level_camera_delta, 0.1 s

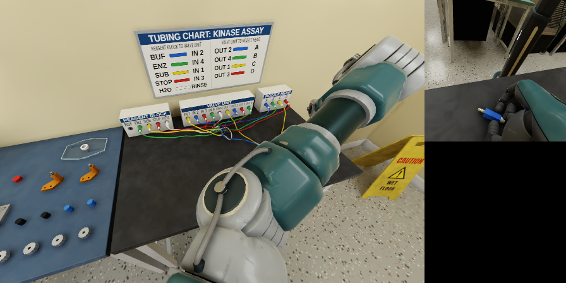R 432 520 373, 30 95 -9, -42 5 -91, 4, tips 18 34 107, 18 61 107, 6 43 74, -10 40 66, -22 39 60. Base. Head -72 46. Camera 516, 0 72 69, 100 0 0

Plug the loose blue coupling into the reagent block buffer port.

R500503501501500500496t500505497i501494498m500500499r500500498l500501499 B500500500
